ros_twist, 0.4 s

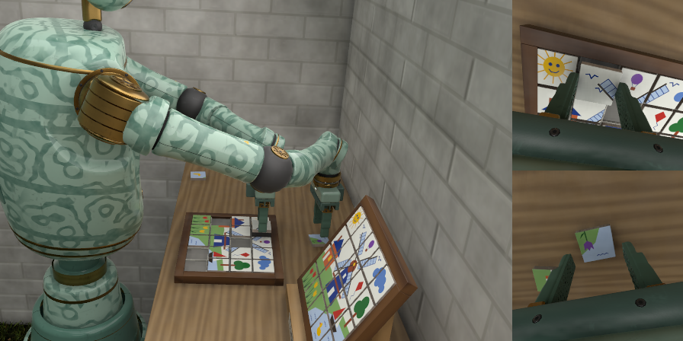R 585 -136 829, 0 0 -100, 26 97 0, 60. L 445 -78 832, 0 -1 -100, -37 -93 1, 47. Base. Camera -76 -1162 1504, 38 83 -40, 92 -39 5

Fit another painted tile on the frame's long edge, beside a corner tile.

right_twist: {linear: {x: 0.000, y: 0.000, z: 0.000}, angular: {x: 0.00, y: 0.00, z: 0.00}}
right_gripper: {position: 0.060}
left_twist: {linear: {x: -0.001, y: 0.004, z: -0.002}, angular: {x: 0.00, y: 0.00, z: 0.00}}
left_gripper: {position: 0.042}
cmd_vel: {linear: {x: 0.000, y: 0.000}, angular: {z: 0.000}}
